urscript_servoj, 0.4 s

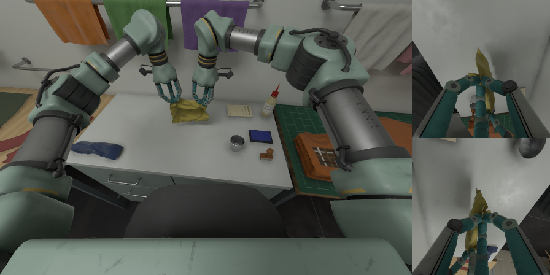R joints 102 7 -96 66 -107 102 48, 579 13 613, 1 10 -99, -93 36 2, 1, tips 0 -6 147, 8 6 147, -8 7 147. L joints 87 23 -67 72 135 -133 -69, 593 140 613, -2 -12 -99, 97 24 -4, 2, tips 0 7 147, 7 -6 147, -8 -6 147. Torso joints 346. Base. Head 0 52. Camera 103 1 972, 62 0 -79, 0 -100 0
servoj([1.7820, 0.1270, -1.6820, 1.1561, -1.8650, 1.7883, 0.8345]) # right
rq_move(252) # right
set_thumb([0.000, -0.006, 0.147]) # right
set_index([0.008, 0.006, 0.147]) # right
set_middle([-0.008, 0.007, 0.147]) # right
servoj([1.5194, 0.4080, -1.1722, 1.2553, 2.3489, -2.3246, -1.2045]) # left
rq_move(252) # left
set_thumb([0.000, 0.007, 0.147]) # left
set_index([0.007, -0.006, 0.147]) # left
set_middle([-0.008, -0.006, 0.147]) # left
set_torso([0.346])
set_base([0.000, 0.000, 0.0000])
set_head([-0.0023, 0.9019])

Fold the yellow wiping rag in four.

servoj([1.7626, 0.1427, -1.6781, 1.2108, -1.8780, 1.7657, 0.8833]) # right
rq_move(234) # right
set_thumb([0.000, 0.013, 0.137]) # right
set_index([-0.014, -0.008, 0.131]) # right
set_middle([0.012, -0.007, 0.133]) # right
servoj([1.4912, 0.4279, -1.1705, 1.3081, 2.3291, -2.3038, -1.1923]) # left
rq_move(237) # left
set_thumb([0.000, -0.010, 0.137]) # left
set_index([-0.012, 0.007, 0.133]) # left
set_middle([0.013, 0.007, 0.132]) # left
